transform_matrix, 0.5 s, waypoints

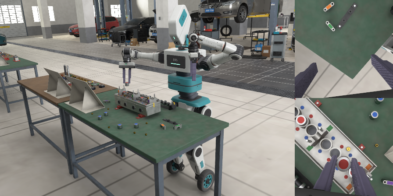R 419 -312 227, 20 13 -97, 59 -81 1, 33. L 330 334 351, 0 0 -100, -71 -71 0, 128. Base. Camera 1667 1447 763, -61 -73 -30, -76 65 -5
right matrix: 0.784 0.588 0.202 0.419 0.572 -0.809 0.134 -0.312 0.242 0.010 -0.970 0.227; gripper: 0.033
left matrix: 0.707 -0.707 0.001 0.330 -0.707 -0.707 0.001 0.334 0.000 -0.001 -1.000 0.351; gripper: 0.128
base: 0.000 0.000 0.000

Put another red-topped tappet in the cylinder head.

right matrix: 0.691 0.701 0.176 0.414 0.680 -0.713 0.172 -0.278 0.247 0.001 -0.969 0.164; gripper: 0.023
left matrix: 0.707 -0.707 0.001 0.330 -0.707 -0.707 0.000 0.334 0.001 -0.001 -1.000 0.351
